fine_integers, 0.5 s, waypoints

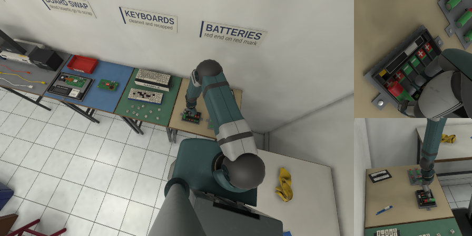R 430 229 47, -18 53 -83, 0 -84 -54, 4, tips 16 33 124, 16 59 125, 7 45 63. Camera -5 188 1040, 36 9 -93, 25 -97 0
43005,22877,4726,-25590,-691,2382,404,1561,3290,12397,1631,5933,12528,654,4453,6271

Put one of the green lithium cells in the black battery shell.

43127,22894,4399,-25558,-743,2354,0,1724,4583,11998,1797,4739,12125,652,4463,6274
